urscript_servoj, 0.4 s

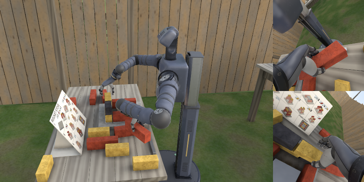R joints 74 47 -81 121 47 -75 63, 511 -125 184, 0 0 -100, 98 22 0, 67, tips 14 6 125, 22 88 126, 4 88 126, -13 89 122, -28 89 109. L joints 58 81 -75 131 113 -82 -95, 253 270 145, 1 0 -100, 77 64 0, 44, tips 17 -15 124, 21 -74 125, 4 -74 125, -13 -74 121, -27 -73 109. Torso joints 648. Base. Camera 199 1432 951, 5 -90 -43, -100 -5 0
servoj([1.2959, 0.8225, -1.4164, 2.1126, 0.8127, -1.3103, 1.1076]) # right
rq_move(77) # right
set_thumb([0.014, 0.006, 0.125]) # right
set_index([0.022, 0.088, 0.126]) # right
set_middle([0.004, 0.088, 0.126]) # right
set_ring([-0.013, 0.089, 0.122]) # right
set_little([-0.028, 0.089, 0.109]) # right
servoj([1.0136, 1.4163, -1.3098, 2.2885, 1.9656, -1.4318, -1.6660]) # left
rq_move(138) # left
set_thumb([0.017, -0.015, 0.124]) # left
set_index([0.021, -0.074, 0.125]) # left
set_middle([0.004, -0.074, 0.125]) # left
set_ring([-0.013, -0.074, 0.121]) # left
set_little([-0.027, -0.073, 0.109]) # left
set_torso([0.648])
set_base([0.000, 0.000, 0.0000])

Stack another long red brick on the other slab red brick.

servoj([1.3615, 1.0090, -1.3852, 2.0579, 0.9896, -1.1884, 0.8741]) # right
rq_move(64) # right
set_thumb([0.015, 0.003, 0.124]) # right
set_index([0.021, 0.090, 0.126]) # right
set_middle([0.004, 0.090, 0.126]) # right
set_ring([-0.013, 0.091, 0.122]) # right
set_little([-0.028, 0.092, 0.108]) # right
servoj([1.1392, 1.3235, -1.1936, 2.3616, 2.0596, -1.3475, -1.1962]) # left
rq_move(177) # left
set_thumb([0.016, -0.047, 0.116]) # left
set_index([0.021, -0.057, 0.121]) # left
set_middle([0.005, -0.064, 0.122]) # left
set_ring([-0.012, -0.071, 0.121]) # left
set_little([-0.028, -0.072, 0.109]) # left
set_base([0.000, 0.000, 0.0002])
